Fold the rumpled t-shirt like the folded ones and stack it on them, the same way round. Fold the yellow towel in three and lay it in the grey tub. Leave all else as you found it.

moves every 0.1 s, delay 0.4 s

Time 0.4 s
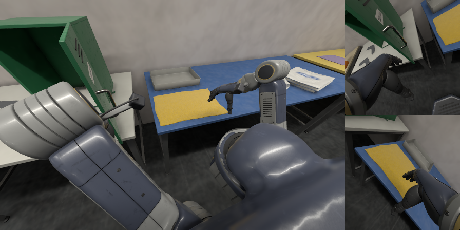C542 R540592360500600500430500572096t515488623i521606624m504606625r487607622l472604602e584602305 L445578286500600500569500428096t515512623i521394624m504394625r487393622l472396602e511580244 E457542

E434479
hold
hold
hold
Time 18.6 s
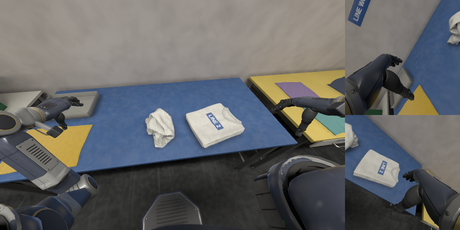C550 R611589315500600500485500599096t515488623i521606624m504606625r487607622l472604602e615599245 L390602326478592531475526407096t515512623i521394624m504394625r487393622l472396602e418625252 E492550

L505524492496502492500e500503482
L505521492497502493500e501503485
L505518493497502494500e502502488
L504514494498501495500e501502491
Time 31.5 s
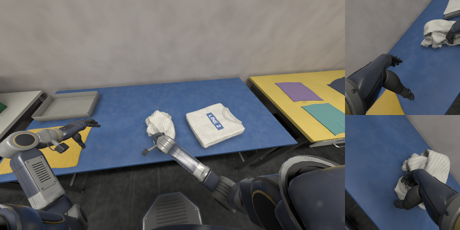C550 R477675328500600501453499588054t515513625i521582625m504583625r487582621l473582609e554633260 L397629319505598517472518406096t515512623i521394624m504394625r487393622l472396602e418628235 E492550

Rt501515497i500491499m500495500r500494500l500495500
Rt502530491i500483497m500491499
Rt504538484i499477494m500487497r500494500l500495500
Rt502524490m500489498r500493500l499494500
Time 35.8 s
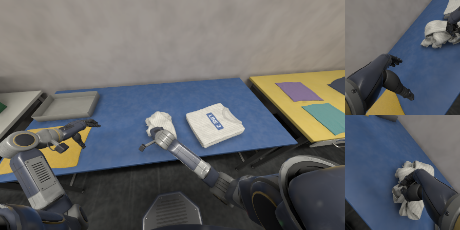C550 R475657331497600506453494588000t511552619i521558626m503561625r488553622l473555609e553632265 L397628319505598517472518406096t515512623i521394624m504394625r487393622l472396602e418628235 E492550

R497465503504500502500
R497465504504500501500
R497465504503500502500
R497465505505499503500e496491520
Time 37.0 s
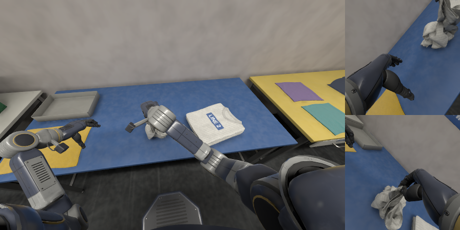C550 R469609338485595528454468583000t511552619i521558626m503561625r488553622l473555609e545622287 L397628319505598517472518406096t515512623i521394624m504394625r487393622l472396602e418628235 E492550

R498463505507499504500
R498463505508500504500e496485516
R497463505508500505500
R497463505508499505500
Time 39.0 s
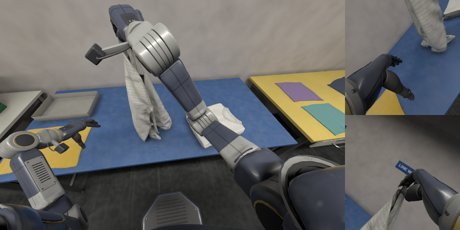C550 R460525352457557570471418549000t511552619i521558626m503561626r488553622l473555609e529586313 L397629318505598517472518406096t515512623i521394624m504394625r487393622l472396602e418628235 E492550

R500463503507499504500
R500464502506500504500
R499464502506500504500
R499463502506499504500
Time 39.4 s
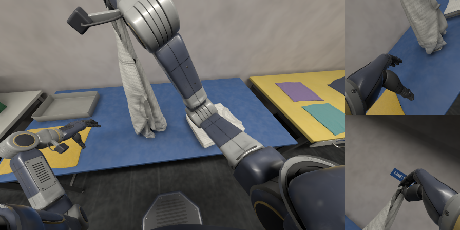C550 R458510354454549574474413542000t511552619i521558626m503561626r488553622l473555609e527576315 L397629318505598517472518406096t515512623i521394624m504394625r487393622l472396602e418628235 E492550

R500463502506499504500
R500463502507500504500
R499464503507500504500
R499464503506499504500
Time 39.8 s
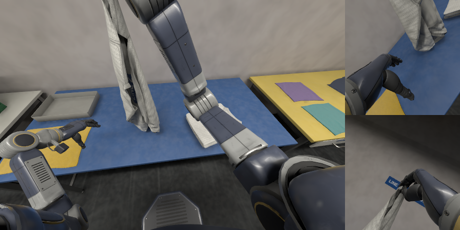C550 R457492356450539577480408533000t511552619i521558626m503561626r488553622l472554609e524567316 L397629318505598517472518406096t515512623i521394624m504394625r487393622l472396602e418628235 E492550

R500466502506499503500e499479499
R501479500504500502500e502488500
R502493499
hold
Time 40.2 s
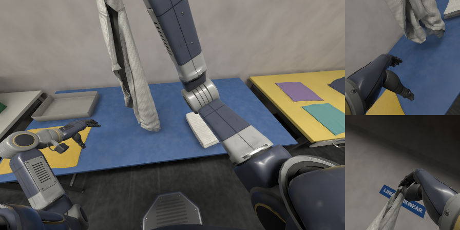C550 R455476358447529580484404525000t511553618i521558626m503561626r488553622l472554609e522557315 L397629318505598517472518406096t515512623i521394624m504394625r487393622l472396602e418628235 E492550

hold
hold
R502499498
hold
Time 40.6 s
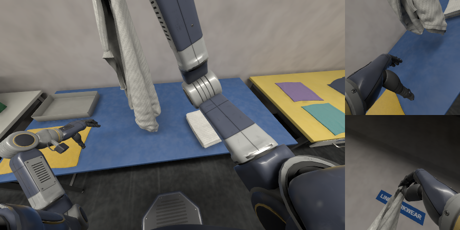C550 R455472358447527581485404523000t511552619i521558626m503561626r488553622l472554609e522553315 L397628318505598517472518406096t515512623i521394624m504394625r487393622l472396602e418628235 E492550

R503499497
hold
hold
hold
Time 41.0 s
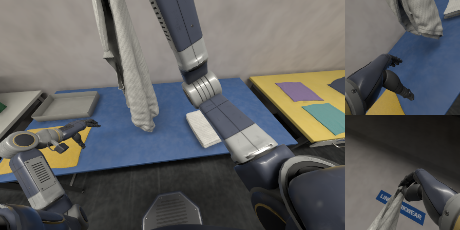C550 R455472358447527581485404523000t511552619i521558626m503561626r488553622l472554609e522553315 L397628318505598517472518406096t515512623i521394624m504394625r487393622l472396602e418628235 E492550

hold
hold
hold
E502497
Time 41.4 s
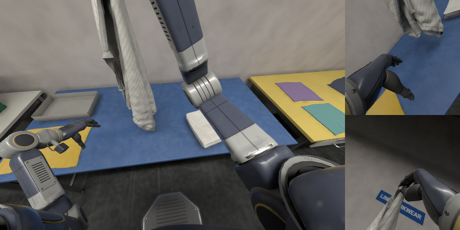C550 R456472358447527581486404523000t511552619i521558626m503561626r488553622l472554609e522554315 L397628318505598517472518406096t515512623i521394624m504394625r487393622l472396602e418628235 E492550

E515479
E534452
E549430
E551427
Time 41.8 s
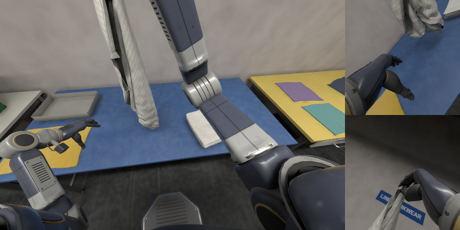C550 R456472358447527581486404523000t511552619i521558626m503561626r488553622l472554609e522554315 L398628319505598517472518406096t515512623i521394624m504394625r487393622l472396602e418628235 E492550

E537447
hold
hold
hold
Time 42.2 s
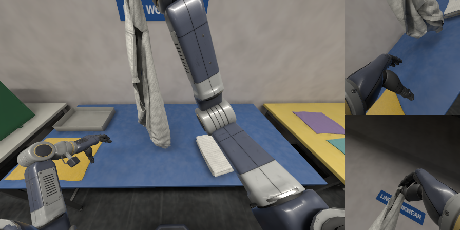C536 R479478361462527589490404525000t511552619i521558626m503561626r488553622l472554609e537560308 L415635332508598516456518412096t515512623i521394624m504394625r487393622l472396602e421634246 E502536

hold
hold
hold
hold
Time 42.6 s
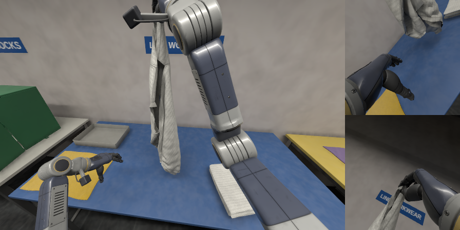C530 R488481362468527591491404525000t511552619i521558626m503561626r488553622l472554609e543562304 L422637338509598515450518415096t515512623i521394624m504394625r487393622l472396602e423637251 E506530

hold
hold
hold
hold
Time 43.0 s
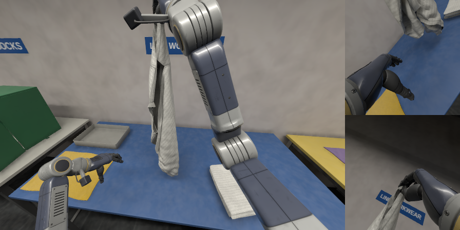C530 R488481362468527591491404525000t511552619i521558626m503561626r488553622l472554609e543562304 L422637338509598515450518415096t515512623i521394624m504394625r487393622l472396602e423637251 E506530

hold
hold
hold
hold
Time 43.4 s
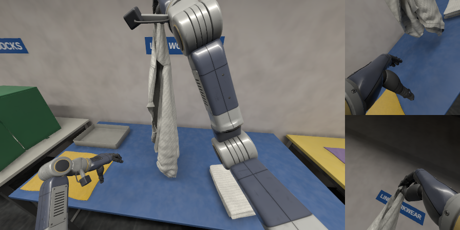C530 R488481362468527591491404525000t511552619i521558626m503561626r488553622l472554609e543562304 L422637338509598515450518415096t515512623i521394624m504394625r487393622l472396602e423637251 E506530

hold
hold
hold
hold
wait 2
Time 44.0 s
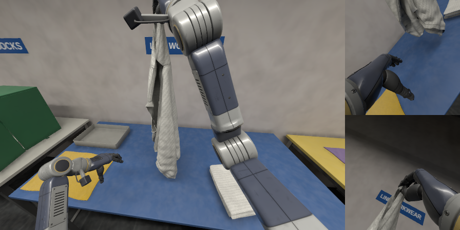C530 R488481362468527591491404525000t511552619i521558626m503561626r488553622l472554609e543562304 L422637338509598515450518415096t515512623i521394624m504394625r487393622l472396602e423637251 E506530

hold
hold
hold
hold
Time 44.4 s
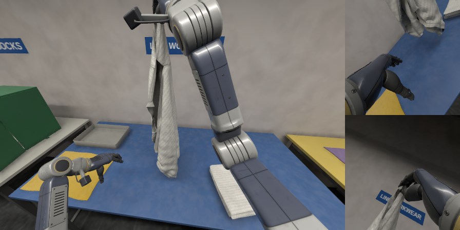C530 R488481362468527591491404525000t511552619i521558626m503561626r488553622l472554609e543562304 L422637338509598515450518415096t515512623i521394624m504394625r487393622l472396602e423637251 E506530

hold
hold
hold
hold
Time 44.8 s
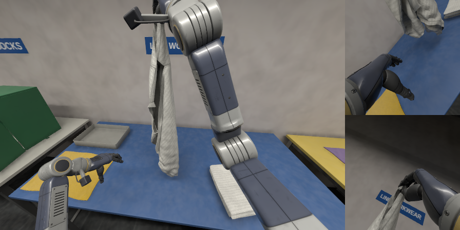C530 R488481362468527591491404525000t511552619i521558626m503561626r488553622l472554609e543562304 L422637338509598515450518415096t515512623i521394624m504394625r487393622l472396602e423637251 E506530

hold
hold
L503498501500496495500t500499500r500501500l500501500
L506497503500493489500t500493502i500503501m500502500r500503500l500502501
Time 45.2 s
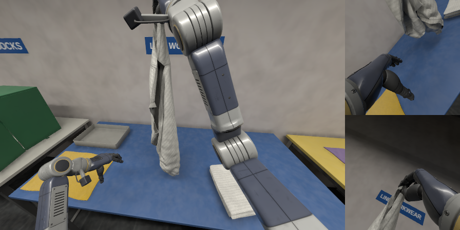C530 R488481362468527591491404525000t511552619i521558626m503561626r488553622l472554609e543562304 L422637338509598515450518415096t515512623i521394624m504394625r487393622l472396602e423637251 E506530

L507496503500492487500t500498501i500502501
L507496503501492488500t500499501i500503501m500503500r500503500l500501501
L507497503501492488500r500501500l500501501
L508497503500492487500t500499500i500502500m500503500r500502500
L507497503500492487500t500492502i500502501l500501501
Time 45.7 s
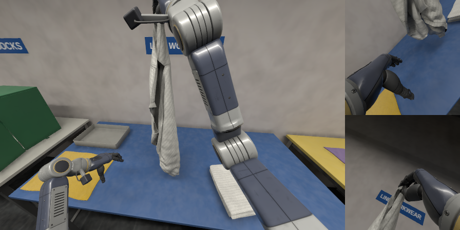C530 R488481362468527591491404525000t511552619i521558626m503561626r488553622l472554609e543562304 L424636339519597516458522412096t515509624i521396625m504395625r488395622l472397603e425637251 E506530

L507497503500492488500t500498500i500500499m500503500r500502500l500502501
L507497503500491488500t500493501i500498499m500501500
L507496503500491488500t500485501i500504501m500504500r500503500l500502501
L507497503501492488500t500498500i500501500m500501500r500502500
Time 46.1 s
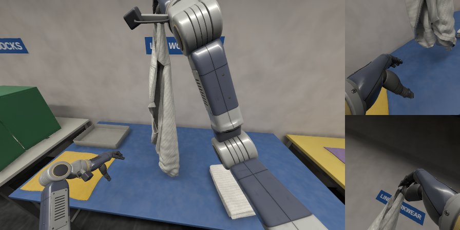C530 R488481362468527591491404525000t511552619i521558626m503561626r488553622l472554609e543562304 L428635341535592520475529408094t515508624i521401626m504398625r488398622l472398604e429639250 E506530

L508497502501492487500t500492501i500507501m500504500r500503500l500502501
L508497502500492487500t500509499i500499499m500501500l500499500
L508497503500492488500t500499500i500499500m500502500r500503500l500502501
L508498503500492488500t500489500i500504501m500504500
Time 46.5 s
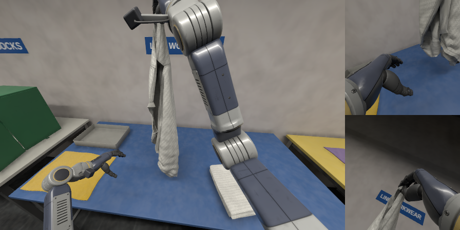C530 R488481362468527591491404525000t511552619i521558626m503561626r488553622l472554609e543562304 L431634343548584525493533406080t515496626i521402626m504401625r488400622l472400605e434641247 E506530

L507498502500492487500t500503499i500499500m500501500r500502500l500503501
L507497502501492487500t500493500i500506500m500504500
L508497503501492488500t500508498i500497498m500502500r500502500l500501500
L508498503500492488500t500504499i500500499l500498499
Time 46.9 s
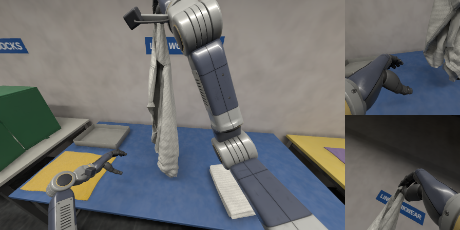C530 R488481362468527591491404525000t511552619i521558626m503561626r488553622l472554609e543562304 L435632345560573533511533406081t515498626i521403626m504403625r488403621l472403606e439642245 E506530

L508498503500491488500t500502499m500502500r500503500l500498499
L508497502500491488500t500488500i500506501m500505500
L509498502500492488500t500499500i500501500m500501500r500503500l499499500
L509498503501492487500t500492500i500506500m500503500
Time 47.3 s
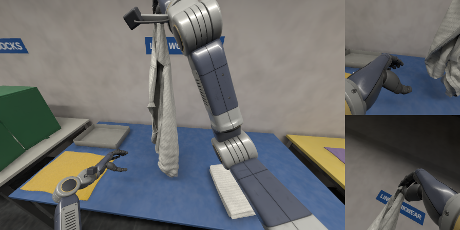C530 R488481362468527591491404525000t511552619i521558626m503561626r488553622l472554609e543562304 L438631348570558542531528409076t515497625i521405625m504407625r488405621l473408608e445643241 E506530

L509497503501492487500t500505499i500502499m500501500r500502500l499499500
L509497502500492488500t500503500m500501500
L508498502500492488500t500504500i500501500m500501500r500502500l500502501
L508498502500492487500
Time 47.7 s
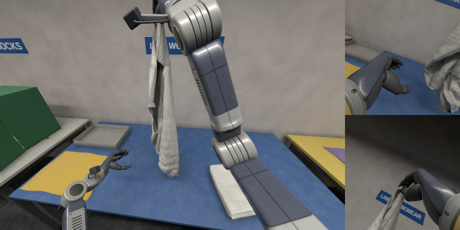C530 R488481362468527591491404525000t511552619i521558626m503561626r488553622l472554609e543562304 L442630350573544552548521415069t515492625i521408626m504410625r488408621l473408608e451643237 E506530

L509498502500492487500m499500500r500503500l500502501
L509498503500492488500t500492500i500505500m500502500
L508498502501492489500t500498500i500502500
L506498501501495493500t500488500i500506500m500504500
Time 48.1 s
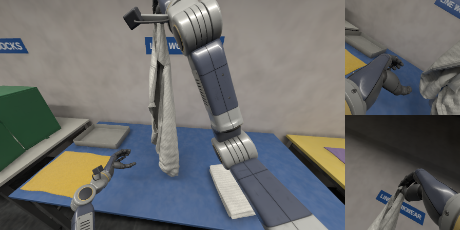C530 R488481362468527591491404525000t511552619i521558626m503561626r488553622l472554609e543562304 L444629352574531560560512421069t515495625i521411625m504411625r488410621l472409609e456642233 E506530

Lt500503500i500499500m500501500
hold
Lm500499500
hold
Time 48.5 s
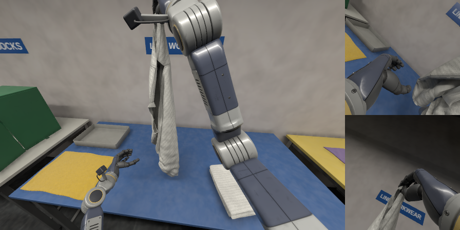C530 R488481362468527591491404525000t511552619i521558626m503561626r488553622l472554609e543562304 L448628353571518569570501428062t515491625i521414625m504413625r488412621l472411609e459642230 E506530

hold
hold
L502500498
hold
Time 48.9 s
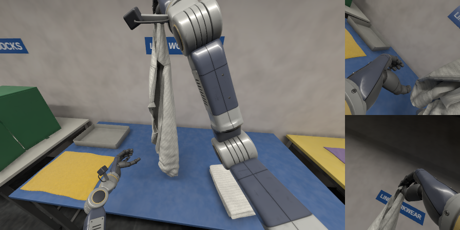C530 R488481362468527591491404525000t511552619i521558626m503561626r488553622l472554609e543562304 L448627354570517569570500429065t515493625i521414625m504414625r488412621l472411609e459642230 E506530

L501499499
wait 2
L507501506499500500500
L513503513
L516504515500501501500
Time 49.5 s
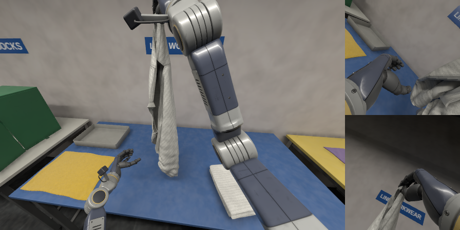C530 R488481362468527591491404525000t511552619i521558626m503561626r488553622l472554609e543562304 L448627354570517569570500429065t515493625i521414625m504414625r488412621l472411609e460642230 E506530

L516504515
L515503515499501501500
L515503515
L515504515499501501500
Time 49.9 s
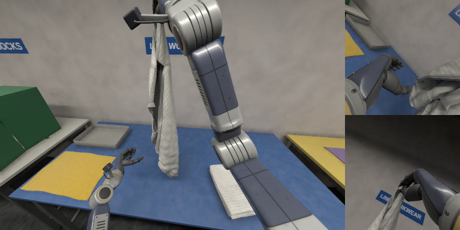C530 R488481362468527591491404525000t511552619i521558626m503561626r488553622l472554609e543562304 L453629359571518568569500428065t515493625i521414625m504414625r488412621l472411609e456642232 E506530

L515504514
L515503514
L514503514499501501500
L509502508
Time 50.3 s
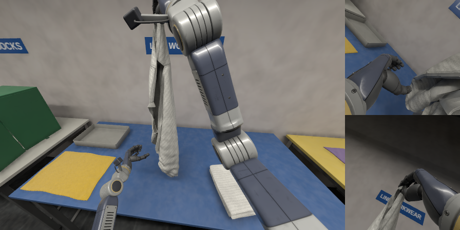C530 R488481362468527591491404525000t511552619i521558626m503561626r488553622l472554609e543562304 L459631366572520567568500427065t515493625i521414625m504414625r488412621l472411609e449643237 E506530

L503500501500500500500
hold
hold
R501499498
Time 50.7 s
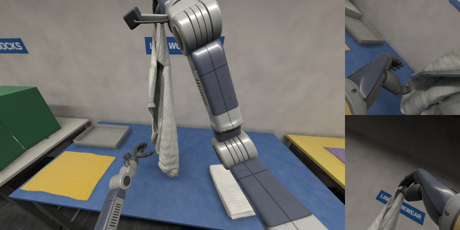C530 R488481362468527591491404525000t511552619i521558626m503561626r488553622l472554609e543562304 L465633372572521566567500426065t515493625i521414625m504414625r488412621l472411609e445643243 E506530

hold
hold
hold
hold
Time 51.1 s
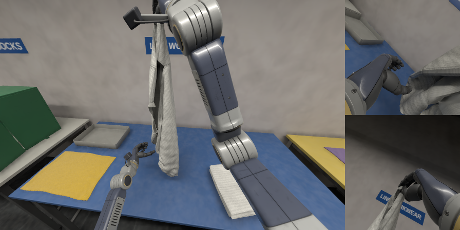C530 R488481362468527591491404525000t511552619i521558626m503561626r488553622l472554609e543562304 L465633372572521566567500426065t515493625i521414625m504414625r488412621l472411609e445643243 E506530

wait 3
L505499503500501501500
L510499506500503501500
L511500507500504501500e488497513
L511500508500504501500e488497513
L510499508499503501500e490497514
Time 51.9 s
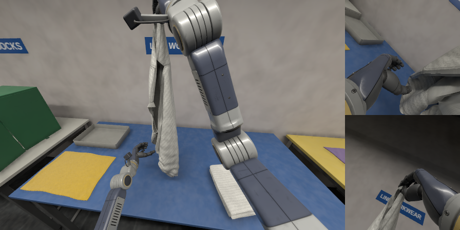C530 R488481362468527591491404525000t511552619i521558626m503561626r488553622l472554609e543562304 L466633373573522565567500425065t515493625i521414625m504414625r488412621l472411609e444643244 E506530

L512499507499503501500
L511500507500503501500
L511499507500504500500
L511499507499504500500
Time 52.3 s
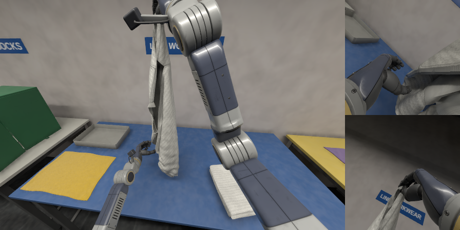C530 R488481362468527591491404525000t511552619i521558626m503561626r488553622l472554609e543562304 L470633376576523561563500422065t515493625i521414625m504414625r488412621l472411609e440642249 E506530

L510499506500503501500
L506500503500502501500
L502499500
hold
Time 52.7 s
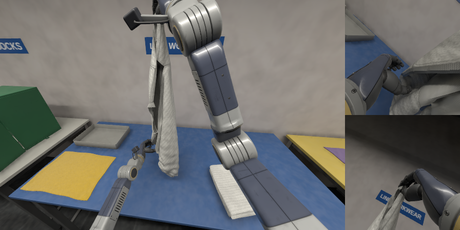C530 R488481362468527591491404525000t511552619i521558626m503561626r488553622l472554609e543562304 L475633380579524556558500419065t515493625i521414625m504414625r488412621l472411609e436640255 E506530

hold
hold
hold
hold
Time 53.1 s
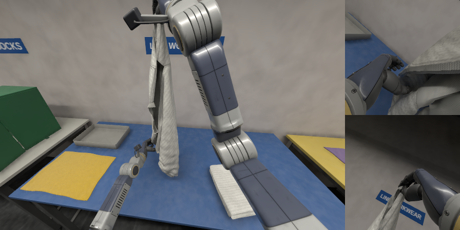C530 R488481362468527591491404525000t511552619i521558626m503561626r488553622l472554609e543562304 L477633381580524555557500418065t515493625i521414625m504414625r488412621l472411609e436640256 E506530

hold
hold
hold
hold
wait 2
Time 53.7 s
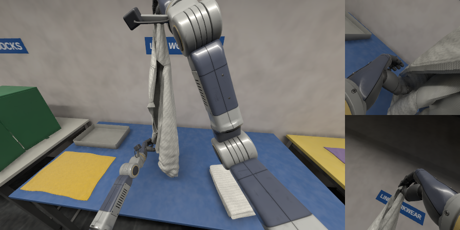C530 R488481362468527591491404525000t511552619i521558626m503561626r488553622l472554609e543562304 L477633381580524555557500418065t515493625i521414625m504414625r488412621l472411609e436640256 E506530

hold
Lr500506500l500505500
Lt500489500i500505500m500503500l500506500
Lt500498500i500502500r500502500l500501500
Lt500491500i500505500m500503500r500503500l500502499
Lt500502500i500501500r500499500l500498499
hold
Lt500501500i500501500r500503500l500502499
Lt501489499i500506500m500503500r500505500l500505500
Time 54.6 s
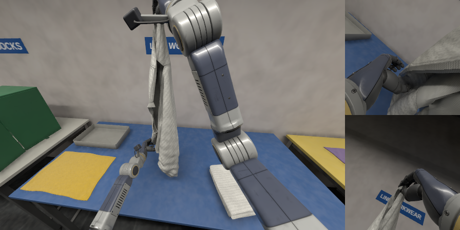C530 R488481362468527591491404525000t511552619i521558626m503561626r488553622l472554609e543562304 L477633381580524555557500418055t515487625i521418625m504416625r488418621l473416610e436640256 E506530

Lt500499500i500502500r500502500l500502500
Lt500491499i500506500m500504500r500505500l500504500
Lt501480496i500512498m500508499r500506500l500506500
Lt500498500i500504500m500505500r500504500l500503500
Lt500495499i500504499r500505500l500505500
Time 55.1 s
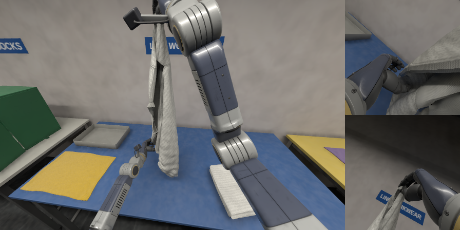C530 R488481362468527591491404525000t511552619i521558626m503561626r488553622l472554609e543562304 L477633381580524555557500418048t515483624i521421626m504418625r488421621l473419609e436640256 E506530

Lt499510502i500496501r500499500l500499500
Lt500504500i500499500m500502500r500504500l500504500
Lt500494499i500503500r500504500l500504500
Lt500499500i500502500m500502500r500502500l500502500
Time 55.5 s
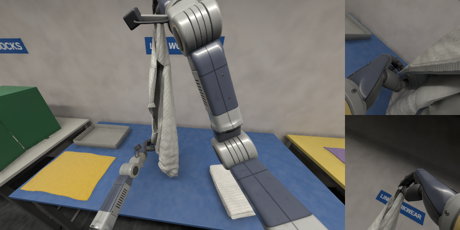C530 R488481362468527591491404525000t511552619i521558626m503561626r488553622l472554609e543562304 L477633381580524555557500418032t516473623i521429625m504425625r488426622l473424609e436640256 E506530

Lt500493499i500504499m500502499r500503500l500503500
Lt502481494i500511497m500507498r500503500l500503500
Lt500499500i500501500m500501500r500501500l500502500
Lt501492498i500504500m500503500r500502500l500502500
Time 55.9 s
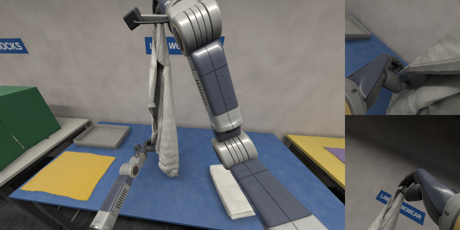C530 R488481362468527591491404525000t511552619i521558626m503561626r488553622l472554609e543562304 L477633381580524555557500418030t515473623i521430625m504427625r488430622l472428609e436640256 E506530

Lt502482493i500511498m500507499r499503500l500503500
Lt504465482i499521492m500512496
Lt503473487i499517494m500510497r500504500l500504500
Lt503477488i499517494m500508498r500504500l500504500
